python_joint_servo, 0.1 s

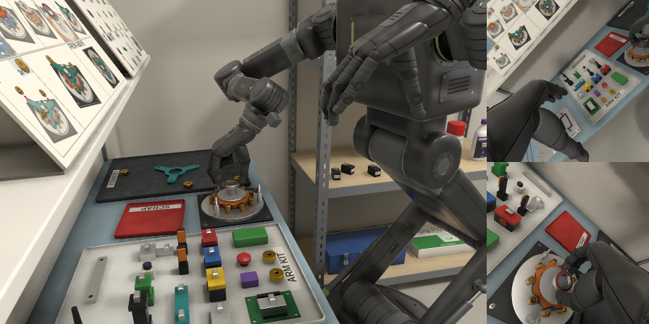R joints 59 40 -85 130 22 -98 95, 380 -122 806, 0 0 -100, 98 -18 0, 34, tips 15 21 124, 24 70 125, 7 70 125, -10 42 58, -22 41 53. L joints 62 90 -28 144 95 -77 33, 302 263 1053, -1 0 -100, -91 41 1, 96, tips 15 12 123, 21 -106 124, 4 -106 125, -13 -107 122, -28 -104 102. Torso joints 262. Base. Camera 648 648 1185, -34 -86 -38, -92 38 -4
right.servo_j([1.034, 0.701, -1.476, 2.277, 0.383, -1.714, 1.651])
right.gripper.move(0.034)
right.move_thumb(0.015, 0.021, 0.124)
right.move_index(0.024, 0.070, 0.125)
right.move_middle(0.007, 0.070, 0.125)
right.move_ring(-0.010, 0.042, 0.058)
right.move_little(-0.022, 0.041, 0.053)
left.servo_j([1.082, 1.562, -0.480, 2.511, 1.665, -1.343, 0.582])
left.gripper.move(0.096)
left.move_thumb(0.015, 0.012, 0.123)
left.move_index(0.021, -0.106, 0.124)
left.move_middle(0.004, -0.106, 0.125)
left.move_ring(-0.013, -0.107, 0.122)
left.move_little(-0.028, -0.104, 0.102)
torso.move(0.262)
base.move(0.000, 0.000, 0.000)

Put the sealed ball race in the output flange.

right.servo_j([1.022, 0.701, -1.484, 2.264, 0.367, -1.700, 1.652])
right.gripper.move(0.019)
right.move_thumb(0.015, 0.029, 0.124)
right.move_index(0.024, 0.069, 0.125)
right.move_middle(0.006, 0.065, 0.124)
right.move_ring(-0.011, 0.042, 0.058)
right.move_little(-0.021, 0.041, 0.053)
